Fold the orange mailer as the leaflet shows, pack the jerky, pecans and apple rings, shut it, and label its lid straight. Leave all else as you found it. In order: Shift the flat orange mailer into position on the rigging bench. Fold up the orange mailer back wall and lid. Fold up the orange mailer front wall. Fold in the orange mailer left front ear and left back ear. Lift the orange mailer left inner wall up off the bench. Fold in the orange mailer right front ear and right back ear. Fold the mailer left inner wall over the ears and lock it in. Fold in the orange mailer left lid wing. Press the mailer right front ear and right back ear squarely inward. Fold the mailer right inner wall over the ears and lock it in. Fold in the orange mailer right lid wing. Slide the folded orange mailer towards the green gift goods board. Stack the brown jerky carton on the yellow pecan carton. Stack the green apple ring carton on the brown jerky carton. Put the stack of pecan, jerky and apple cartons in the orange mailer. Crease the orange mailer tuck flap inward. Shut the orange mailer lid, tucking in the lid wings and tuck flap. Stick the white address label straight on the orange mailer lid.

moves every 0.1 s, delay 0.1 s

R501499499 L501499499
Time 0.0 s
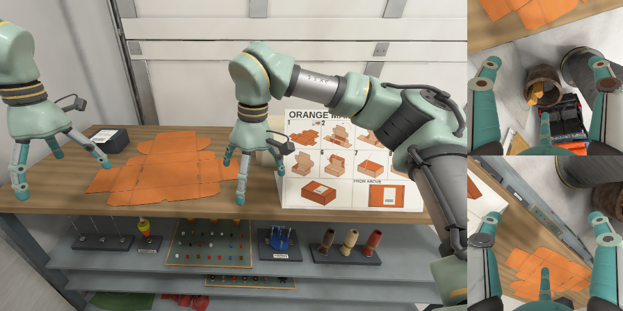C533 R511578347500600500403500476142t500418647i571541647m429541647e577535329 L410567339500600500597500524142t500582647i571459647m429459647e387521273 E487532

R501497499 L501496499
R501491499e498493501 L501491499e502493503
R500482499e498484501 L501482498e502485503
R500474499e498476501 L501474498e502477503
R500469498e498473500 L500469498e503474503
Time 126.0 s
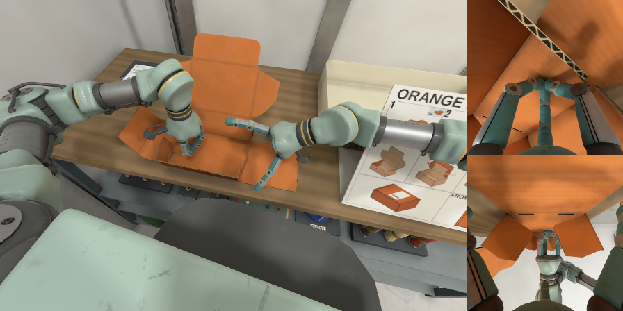C556 R513617335424562518449461423142t500392628i594554630m406554630e615563287 L469628343499600501414499552000t500506643i506497643m495497643e402575324 E519555

R496500500
R497501500
R497501500
R497501500
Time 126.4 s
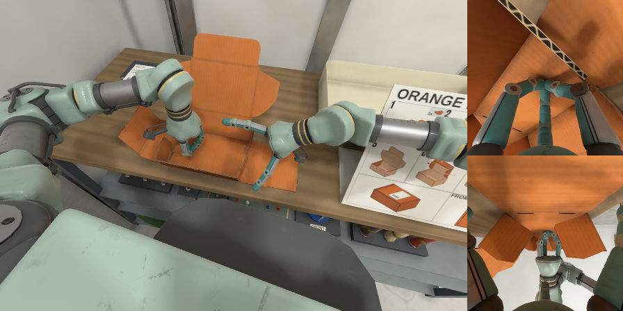C556 R511617335424563518449461423142t500392628i594554630m406554630e614562288 L469628343499600501414499552000t500506643i506497643m495497643e402575324 E519555

R496500500
R496500500500500499500
R496501500
R497501500
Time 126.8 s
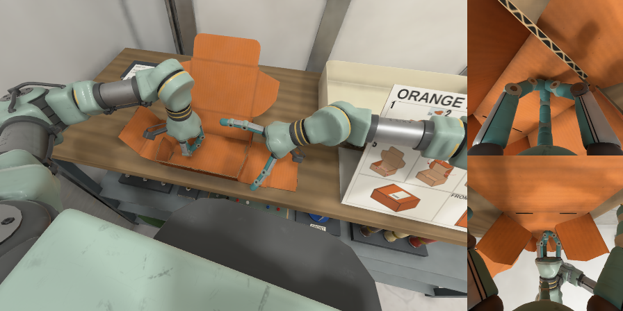C556 R510617335425563518449462423142t500392628i594554630m406554630e613563289 L469628343499600501414499552000t500506643i506497643m495497643e402575324 E519555

R497501500
R497500500
R497500500
R497500500
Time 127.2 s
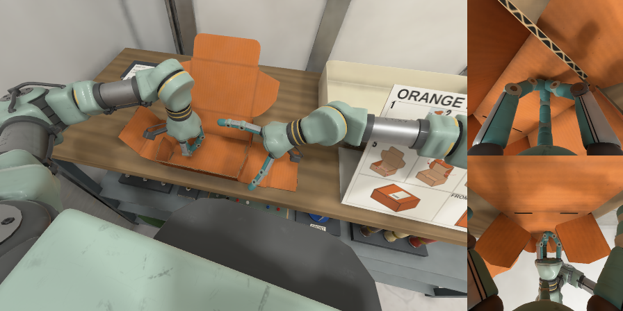C556 R509618336425563518449462423142t500392628i594554630m406554630e611563290 L469628343499600501414499552000t500506643i506497643m495497643e402575324 E519555

R497501500
R496501500500500499500
R496500500
R496500500
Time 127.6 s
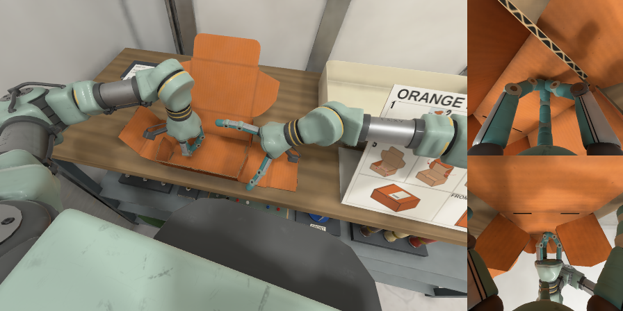C556 R507619336425564518449462423142t500392628i594554630m406554630e610562291 L469628343499600501414499552000t500506643i506497643m495497643e402575324 E519555

R497500500
R496501500
R494502501
R492502501
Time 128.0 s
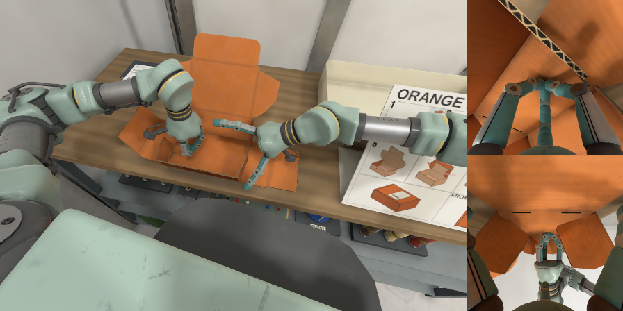C556 R506619336426564518448462423142t500392628i594554630m406554630e609563292 L469628343499600501414499552000t500506643i506497643m495497643e402575324 E519555

R491502501
R491501501
R491500502
R491499502
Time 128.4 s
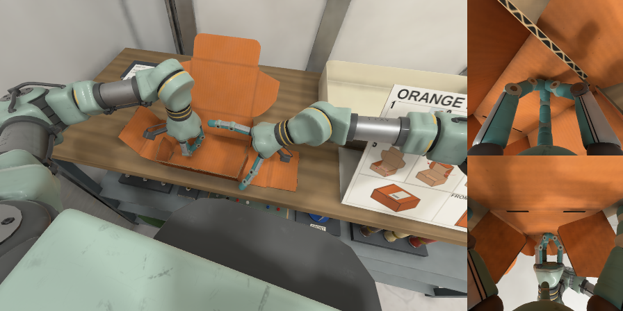C556 R502620337425564518449462423142t500392628i594554630m406554630e606563293 L469628343499600501414499552000t500506643i506497643m495497643e402575324 E519555

R490499502
R492499501
hold
R499499499500500500500
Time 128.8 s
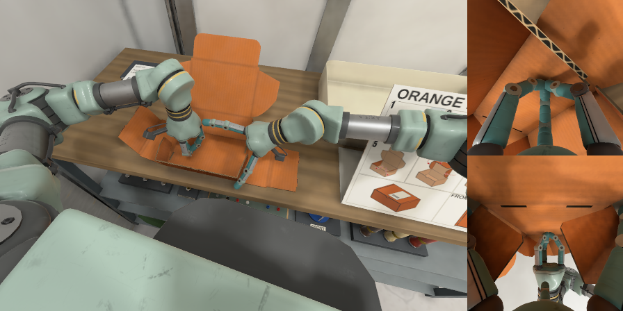C556 R499620338426564518449462423142t500391627i595554629m406554630e603564295 L469628343499600501414499552000t500506643i506497643m495497643e402575324 E519555

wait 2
R500495499500500501500t500501501i499501501
R500491499501500503500
R500488499501500504500i498501501
R500487499501500504500
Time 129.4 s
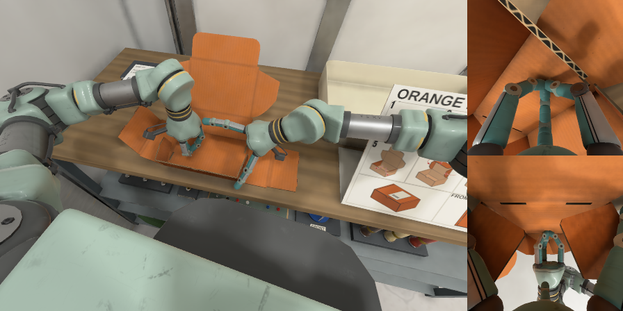C556 R499619338424563518449461423142t500391627i597555628m406554630e603564295 L469628343499600501414499552000t500506643i506497643m495497643e402575324 E519555

R500487499501500504500t500502501i496500502
R500487499501500504500
R500487498501501504500i496500502
R500486498501501503500
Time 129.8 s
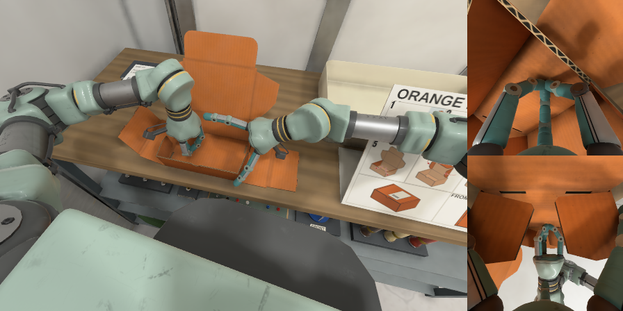C556 R499615337421559518451459423142t500392627i594554630m406554630e605565294 L469628343499600501414499552000t500506643i506497643m495497643e402575324 E519555

R500487499501500503500t500501501
R500486499501500504500i499502499
R500487499501500504500i500502499
R500488498501500504500i502503498
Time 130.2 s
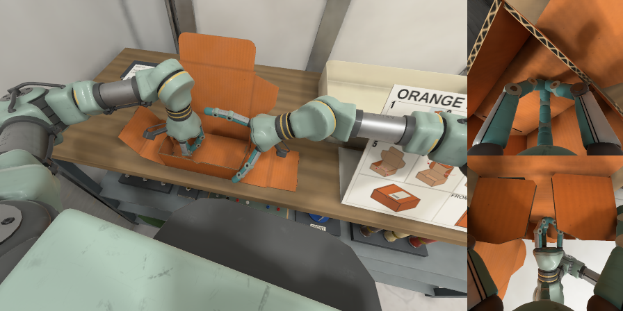C556 R499611337419555519453458422142t500392627i591553632m406554630e607565292 L469628343499600501414499552000t500506643i506497643m495497643e402575324 E519555

R500492499
Rt500502502i503502498
R500498499
hold
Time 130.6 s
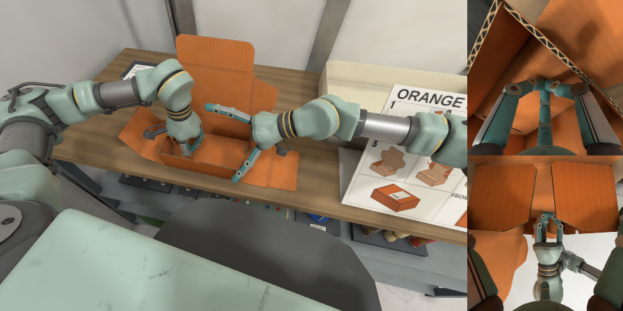C556 R499608337417553520454458422142t500392628i595556628m406554630e608565292 L469628343499600501414499552000t500506643i506497643m495497643e402575324 E519555

Ri499499500
Rt500501501i499499501
Rt500501500i500499500m506497504
R501501499i499498501m503498502
R503502498501500501500t500511507i485491512m514492511
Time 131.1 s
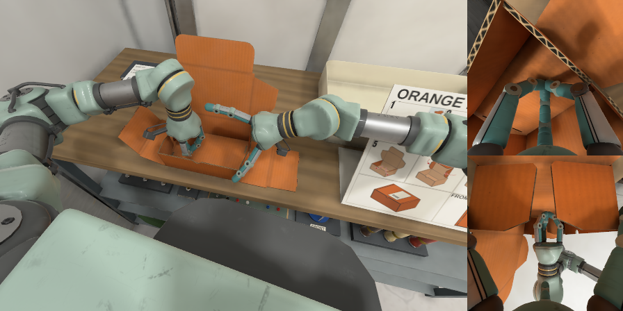C556 R499608337417553520454458422142t500392628i595556629m407553631e608565292 L469628343499600501414499552000t500506643i506497643m495497643e402575324 E519555

R504503498501500502500t500521512i472483518m527484516
R504503498
R503503499500500503500t500524512i472484511m530483509
R502503499t500525512i471481510m527485505
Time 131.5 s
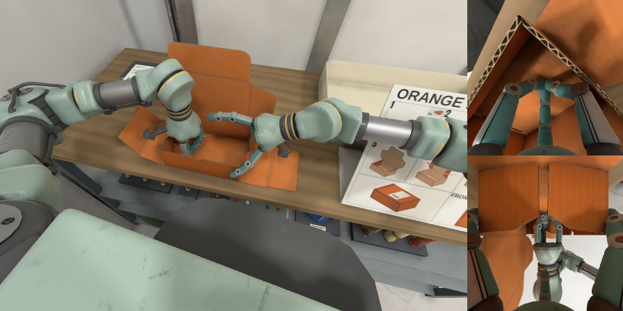C556 R500609337417552520455458421142t500405636i580548640m430540646e609567290 L469628343499600501414499552000t500506643i506497643m495497643e402575324 E519555

R502504499500501503500t500521510i479483508m515492502
R501504499t499513507i491486507m496502500
Rt499508504i498487504m484509497
R500504498t499505503i502488503m480511496
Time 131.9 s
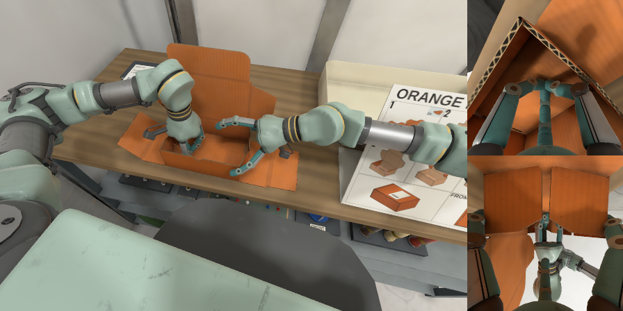C556 R502609337416549522455459421142t500409640i574551640m451529650e611569289 L469628343499600501414499552000t500506643i506497643m495497643e402575324 E519555

Rt499503502i502490502m483510495
Rt499503502i503492502m487507495
Rt499502501i502493501m491505495
Rt499502501i501494501m493504496 Lm516510488
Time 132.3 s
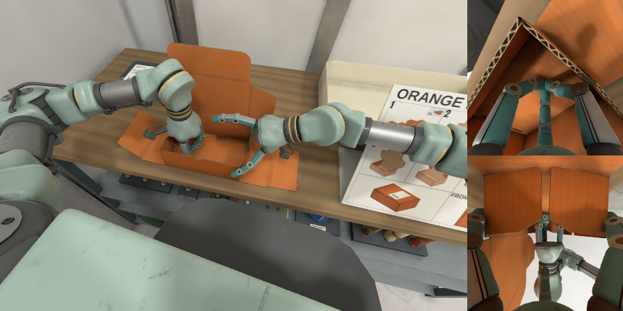C556 R502610337416549522455458421142t500406639i579550639m429541645e611569289 L469628343499600501414499552000t500506643i506497643m495497643e402575324 E519555

Rt499502501i500495501
Rt499502501i500496501
R500501499500500501500m498501499
Ri500497501 L502507497499501500500t500489494i485508489m515509489
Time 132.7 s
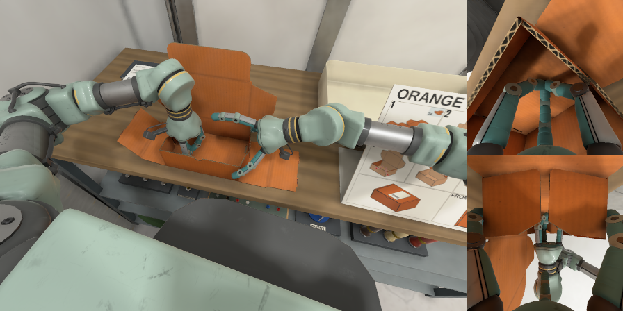C556 R502610337415549521456457421142t500405638i581549639m423544642e611570289 L469628343499600501414499552000t500506643i506497643m495497643e402575324 E519555

Rm498501499 L504502497499502500500t500504501i499500498m500500498
Rt500502501 L506497498499503500500t500522504i522487504m477487504
L508492499t500535504i535480504m468481504
Rt500501501 L507484501500502499500t500540502i532481503m468481503
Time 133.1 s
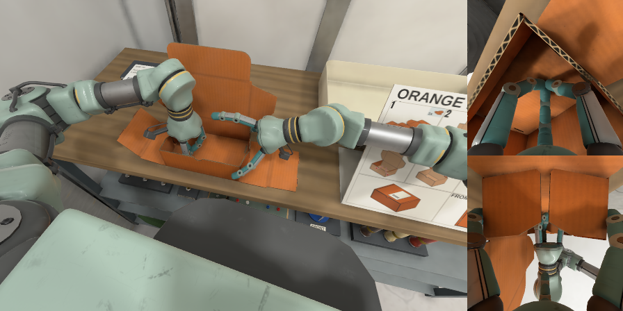C556 R502610337415549521456457421142t500405638i582549638m421545641e611570288 L470628342499600500415499553006t500511644i509495644m490495644e403575325 E519555

Ri499497501 L505472500t500527500i522487500m477487500
L502459499i513493498m490494499
L501451498500501500500t500502500
L501448498t500498500i501500500
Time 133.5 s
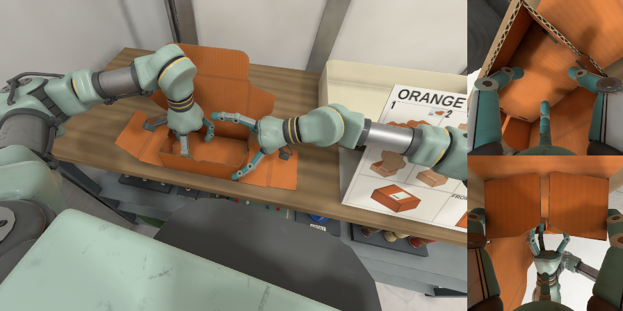C556 R501610336415549520456456421142t500405639i582549638m421546641e611570288 L472619342500600500416500555082t500551646i542476647m458476647e404570326 E519555

L501447499t500497500i498501501
L499449499
L493455500499498498500
L483463500498496495500t500499500
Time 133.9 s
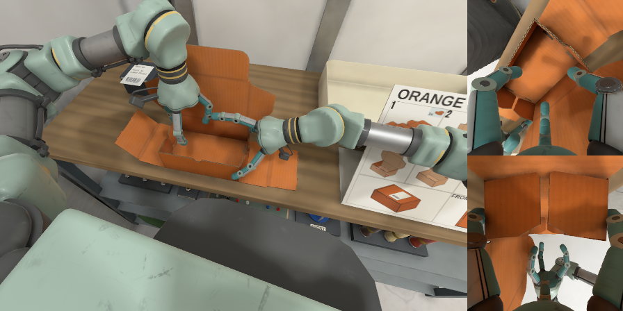C556 R501610336415549520456456421142t500405639i582549638m421546641e611570288 L472600342500600500417500555082t500549647i543475647m458476646e405559329 E519555

L469475502496493491500
L457484504494491488500
L449491505493490485500
L446494505493489484500
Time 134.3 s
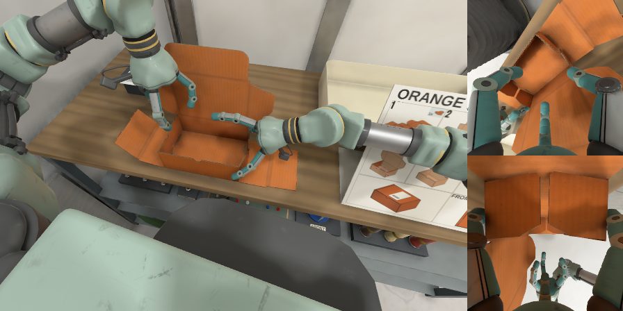C556 R501610336415549521456457421142t500405639i582549638m421546641e611570288 L462589343510599496413511549081t500548647i542476647m458475646e394555322 E519555

R500499498 L446495504493489484500
L447495504493489485500
L448496505493489485500
L449499506494490486500
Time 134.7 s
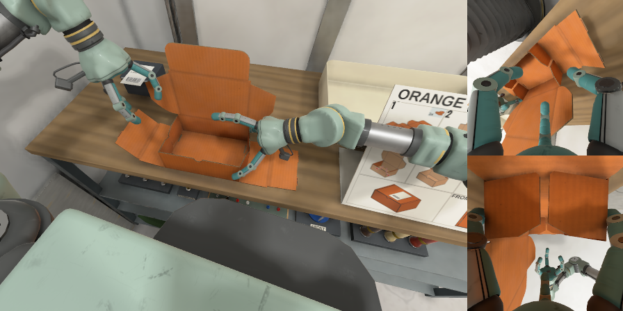C556 R502610336415549521456457421142t500405639i582549638m421546641e611570288 L442587345532594490412533534081t500548647i542476647m458475646e378555303 E519555

L452508507495492487500
L456518509496494489500
L461530512497496492500
L465537514498498493500
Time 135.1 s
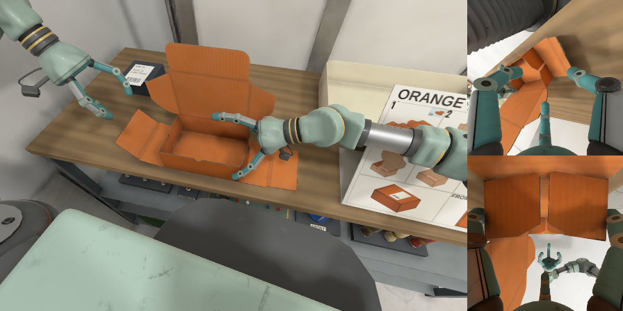C556 R502610336415549521456457421142t500405638i582549638m421546641e611570288 L424590348549586487417551522081t500548647i542476647m458475646e370551291 E519555

L471540514498500494500
L478541512499500494500
L490540508499500495500
L501536504499500495500
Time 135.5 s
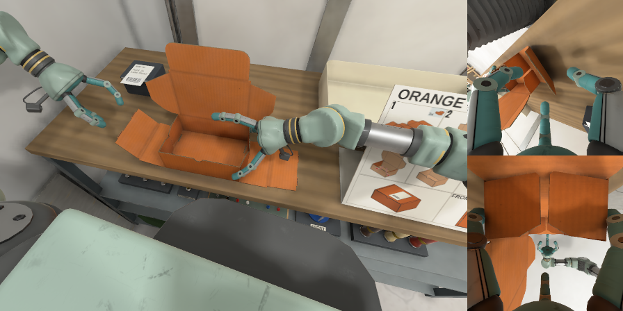C556 R502610336415549521456457421142t500405638i582549638m421546641e611570288 L412606354558580486422560519081t500548647i542476647m458475646e371555293 E519555

L508530501499500496500
L512524499500500497500
L513516497
L514510496
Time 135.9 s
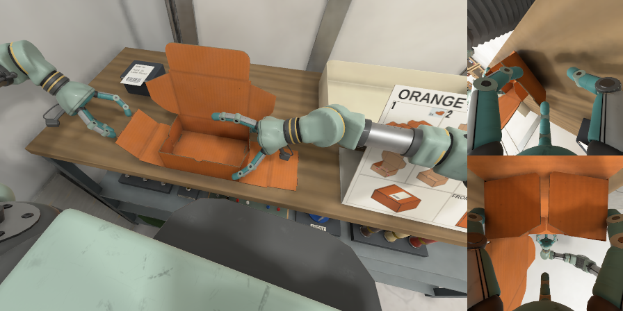C556 R502610336415549521456457421142t500405638i582549638m421546641e611570288 L414617355562577485425564518081t500548647i542476647m458475646e373559294 E519555

L509504497
hold
hold
hold
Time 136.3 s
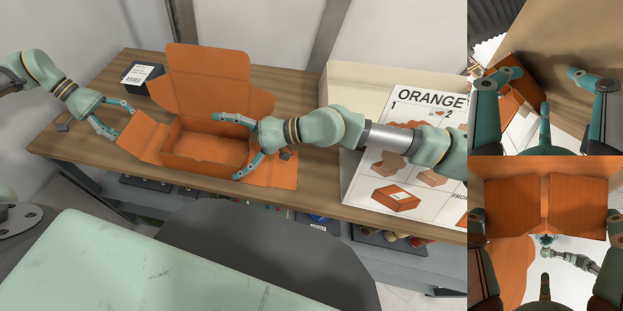C556 R502610336415549521456457421142t500405638i582549638m421546641e611570288 L418620355562577485425564518081t500548647i542476647m458475646e373560295 E519555

hold
hold
L501498498
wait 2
L503497496
L506496495500499500500
L508495494m501501500
L509496494500498500500
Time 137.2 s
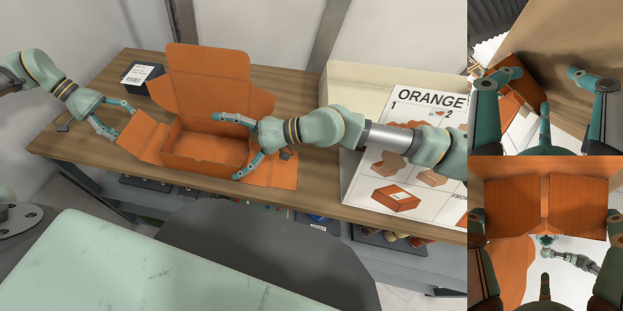C556 R502610336415549521456457421142t500405638i582549638m421546641e611570288 L419619354562577485425564518081t500548647i542476647m458475646e372559294 E519555

L508496494
L508496495
L505496496
hold
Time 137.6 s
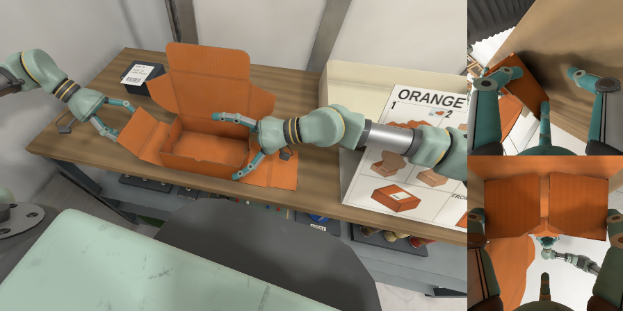C556 R502610336415549521456457421142t500404638i582549638m421546641e611570288 L422618352563577486425564517080t500548647i542476647m459476646e371558292 E519555

L501498498
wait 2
R499498499500500500500t500501501i500499501 L503497498
R497497499t500501500i500500501 L505495498500500499500
R496496499500499499500t500499499i501501499m499501499 L506493498500500498500
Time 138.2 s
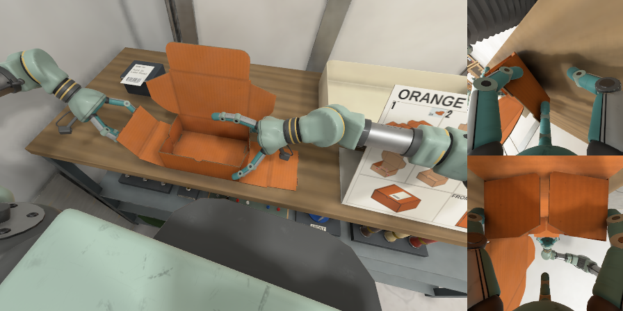C556 R502610336415549521456457421142t500404638i582549638m421546641e611570288 L422618352563577486425564517080t500548647i542476647m459476646e371557292 E519555

R496495499t500497498i502501498m497502498 L506492498499500498500
R496495500t500496497i503501497m496502497 L506492497499500498500
R496495499500500499500t500492493i508504494m491505493 L507492497500500498500
R496495499t500488489i513506491m486508490 L509492496500500498500
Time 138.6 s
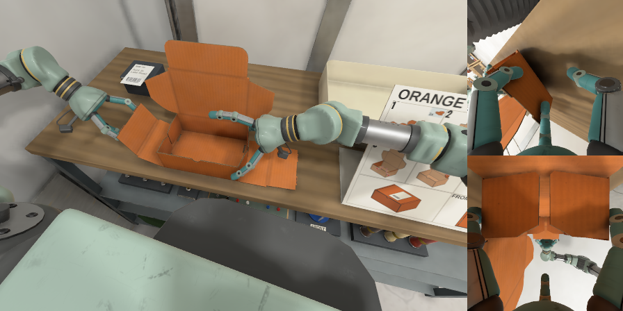C556 R500609336416550520456457421142t500401636i585551636m419547639e610569289 L424616352564575485427566516080t500548647i542476647m459476646e371557292 E519555

R496495499500499499500t500488488i512506490m488507491 L511491496499500497500
R496496499500499499500t500493493i508503493 L513491495499500497500m500499500
R496496500t500496496 L513491496499500496500
Ri501500498 L513491496500500496500i499500500
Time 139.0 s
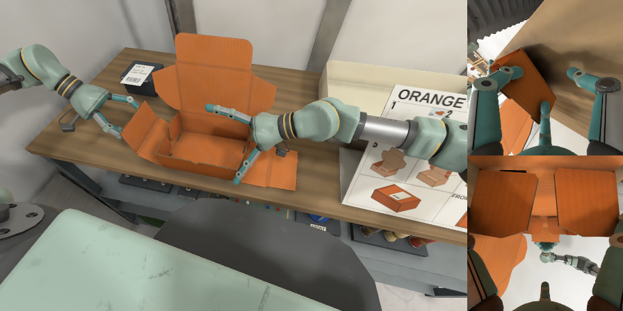C556 R499608337416551519456457421142t500392628i599557626m405555629e608567291 L428613351567573485429569515080t500548647i542476647m459476646e371557292 E519555

R499497499i500500499 L512491496
Ri499500499 L509493496500499498500
R500498498500500500500t500495495i499500499
Ri499500498
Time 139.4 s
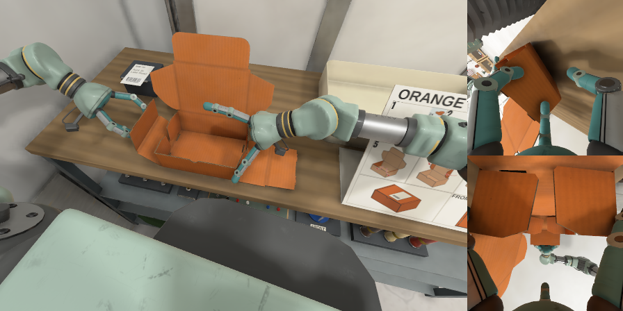C556 R498608337416551519456457421142t500392628i597556628m405555629e608566291 L432610350570570485432572515079t500548647i541477647m459476646e371556292 E519555

Ri499500497 Li500498499
Ri500500495
Rt500494495i502502493 Li501498500
Rt500494494i504503490
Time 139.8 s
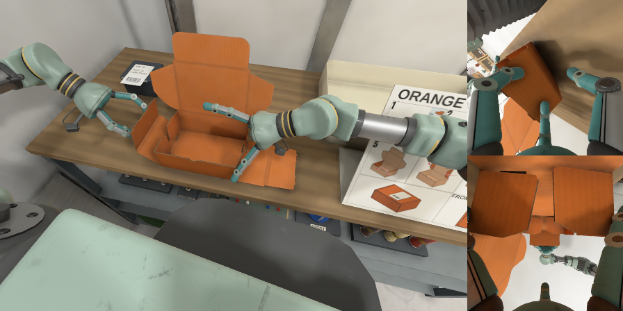C556 R498608337416552518456457421142t500392628i596555629m405555629e608566291 L432610350570570485432572515079t500548647i540477646m459476646e371556292 E519555

R500498498i505504488
R500498497t500495494i506504487
Ri506503487 Li501498500
Ri500500498
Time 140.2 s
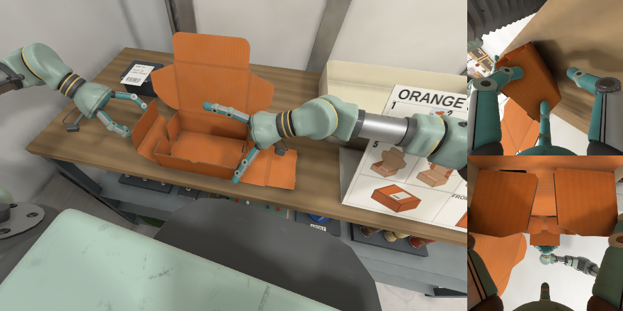C556 R498608337416551519456457421142t500392628i600558624m405555629e608566291 L432610350570570485432572515079t500548647i541476646m459476646e371556291 E519555

Ri496497504
Ri494497506
Rt500495496i495497504 Li501499501
Ri496498501
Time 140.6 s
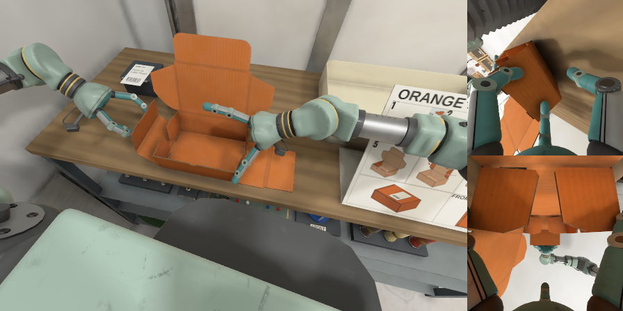C556 R498608336416552518456457421142t500391627i596555629m405555629e608566291 L432610350570570485432572515080t500548647i541475646m459476646e371556292 E519555

Rt500498498i498499499
Ri500500496 Li501500500
Rt500497497i503502492 Li501500500
Ri506503489 L502499498500500500500
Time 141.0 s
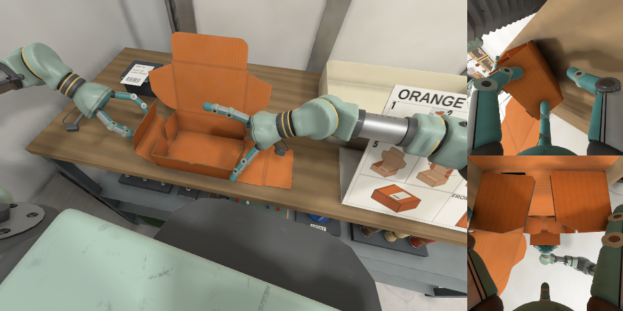C556 R498608336416552518456457421142t500392628i593553632m405555629e608566291 L432610350570569485432572515080t500548647i542475647m459476646e371556292 E519555

Ri507505487 L507498497499501498500i501500500
R499499498t500497496i508505485 L513496495499501496500
Rt500497496i502501496 L518495494499501495500
R498498498i498499501 L520495493499500496500i499500500
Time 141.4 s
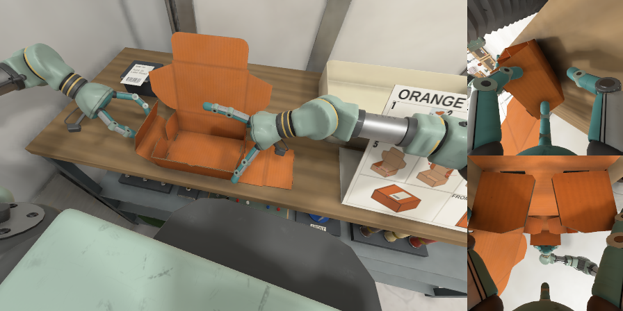C556 R498608337416552519456457421142t500391628i598557626m405555629e608566291 L434610349572568484434574514080t500548647i542476647m459476646e371557292 E519555

R498498498500500500500i497498503 L522496493500500497500
Rt500495495i498499501 L524496492m499500501
R498499499i499499499 L525495492
R498499499i500500498 L525493493i500501500
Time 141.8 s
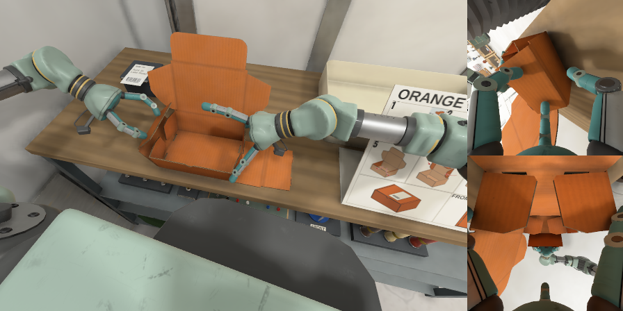C556 R497608336416552518456457421142t500393628i595555630m405555629e607566292 L443608347575564483437577514080t500548647i541475647m458476647e372558293 E519555

R498499499t500494494i500500496 L524492494
R498499499i501501495 L523492494500500501500
Rt500494494i503502492 L521493494m501499500
Rt500494494i505503489 L519495494500500502500
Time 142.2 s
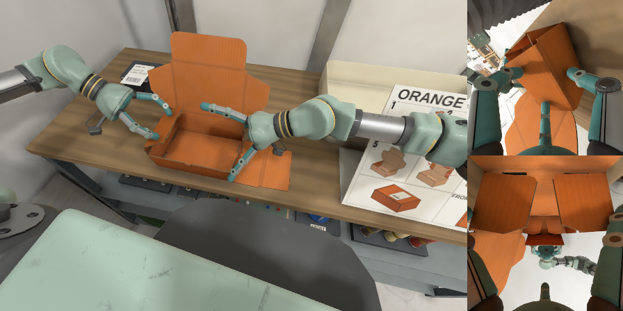C556 R496608336416552519456457421142t500392628i594554631m405555629e607566292 L451606345574565483437576514080t500548647i542476647m458476647e372559294 E519555

Ri507504487 L513497495
Rt500493494i504502494
Ri500500498 Lm500501500
Rt500494494i499499499 Lt500498500
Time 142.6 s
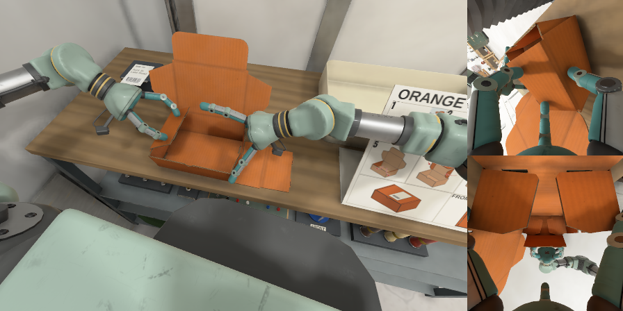C556 R496608336417552519456457421142t500391627i597556627m405555629e606566292 L456605344573566483436575514081t500549647i541476647m458475647e373560295 E519555

Ri499499498
Rt500495494i499499497
R499499499i501500495 Lt500497500
R497499499i503502492 L502498499
R495499500i504502490
R494499500i505503489 L503499498t500497500
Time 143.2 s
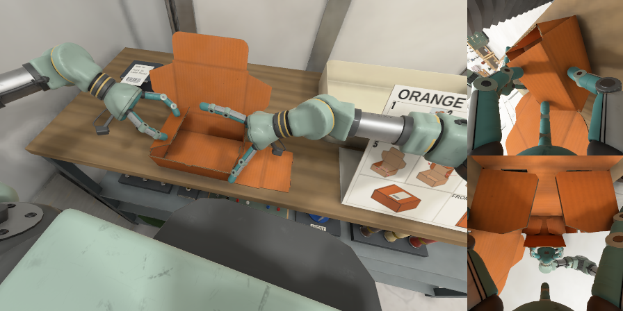C556 R496608337417552518456457421142t500391627i598556627m405555629e606566293 L456605344573566483436575514081t500549647i541476647m458476647e373560295 E519555

R494500499i505503489 Lt500496500
R495500499i504503489
R496500499t500494493i503502490
Ri502502491
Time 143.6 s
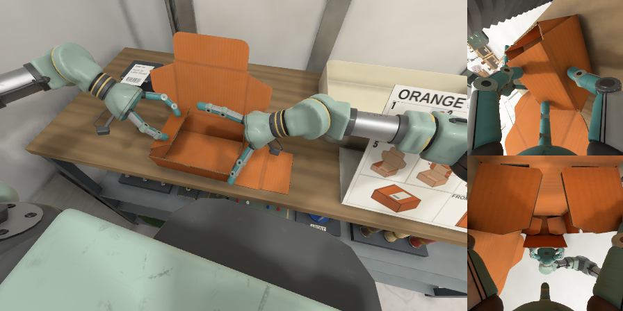C556 R494608337417552519456457421142t500391627i602559621m405555629e605566293 L456605344573566483435575514080t500549647i542476647m458476647e373560295 E519555

Rt500493493i502501492 Lt500496500
Rt500492493i501501493
Ri501501493
Rt500498498i494497503m503498502
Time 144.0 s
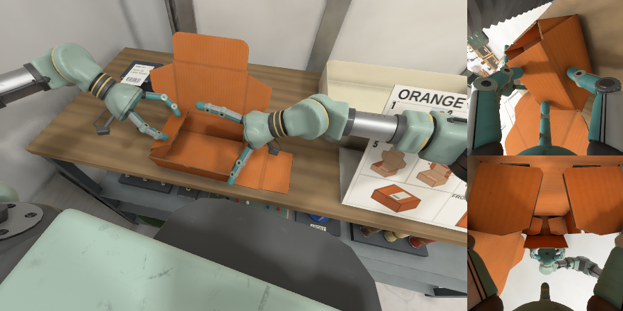C556 R494608337417552519455457421142t500392627i604560618m405555629e604566293 L456605344573566483435575514080t500548647i541476647m458476647e373560295 E519555

Rt500500501i482489516m511494508
Rt500501502i489493512m511494509
Rt500505504i493495507m503498503 Lt500496500
R499498499t500509506i498499502m501500501 Li501500500
